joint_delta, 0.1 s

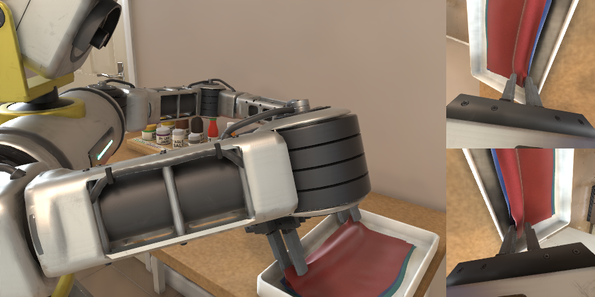R joints 101 -4 -106 96 -97 94 54, 391 28 42, 33 -32 -89, 64 -62 46, 19. L joints 83 49 -88 93 86 -61 -91, 548 188 42, 32 -32 -89, -64 62 -45, 19. Torso joints 332. Base. Camera 252 -466 426, 4 94 -33, 100 -5 0

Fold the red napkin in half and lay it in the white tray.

R504499505503505504502500 L503505502507502495502500
